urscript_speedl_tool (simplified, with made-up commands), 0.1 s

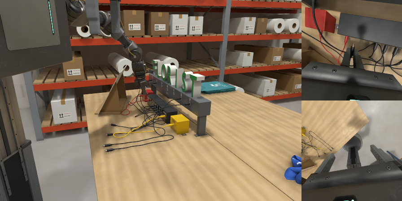R -100 -3 511, 0 100 0, -20 0 -98, 110. L -50 415 1408, 15 94 31, 31 26 -92, 11. Base. Camera 530, 0 32 95, 100 1 0

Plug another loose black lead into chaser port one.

right: speedl(in_tool([0.000, 0.000, 0.000, 0.00, 0.00, 0.00]), a=5)
right: rq_move(0)
left: speedl(in_tool([-0.004, 0.007, 0.015, 0.00, 0.00, 0.00]), a=5)
left: rq_move(255)
set_base([0.000, 0.000, 0.00])
